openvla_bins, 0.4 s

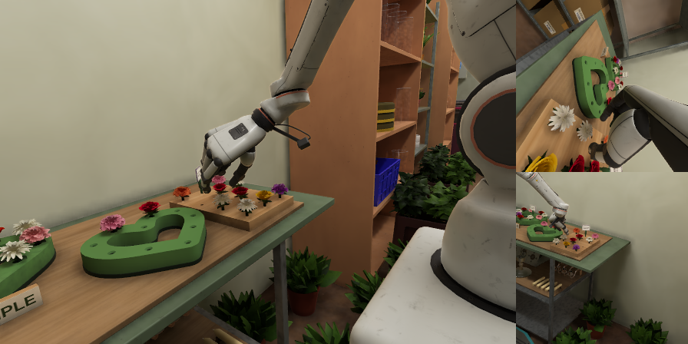R -99 33 757, -31 69 66, -80 19 -57, 35, tips 21 27 176, 21 105 178, 9 61 105, -14 57 94, -31 56 84. Base. Camera 318, -6 -97 -24

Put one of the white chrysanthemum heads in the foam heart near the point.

130 151 134 128 128 128 64 128 129 128 128 128 128 128 128 128 128 128 128 128 128 128 128 128 128
